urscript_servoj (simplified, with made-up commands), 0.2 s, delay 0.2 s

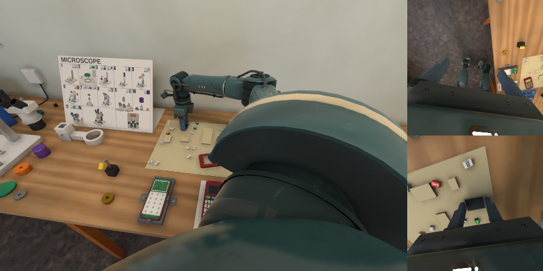R joints 58 65 -66 67 -100 80 -23, 474 -523 796, 0 0 -100, 39 -92 0, 43. L joints 121 24 -98 83 -63 98 -122, 471 96 1120, 0 0 -100, 0 -100 0, 110. Torso joints 353. Base. Head -57 43. Camera 74 -69 1286, 40 -61 -68, -84 -55 0
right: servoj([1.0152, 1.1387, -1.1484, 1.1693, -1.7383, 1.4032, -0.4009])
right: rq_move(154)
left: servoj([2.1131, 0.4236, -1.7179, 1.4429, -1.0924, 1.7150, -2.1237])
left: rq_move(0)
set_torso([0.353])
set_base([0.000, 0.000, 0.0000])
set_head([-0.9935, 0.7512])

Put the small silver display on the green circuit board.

right: servoj([1.0485, 1.1693, -1.1341, 1.2323, -1.7355, 1.4609, -0.3524])
right: rq_move(169)
left: servoj([2.1134, 0.4244, -1.7177, 1.4438, -1.0923, 1.7149, -2.1234])
set_base([0.000, 0.000, -0.0001])
set_head([-0.9920, 0.7500])
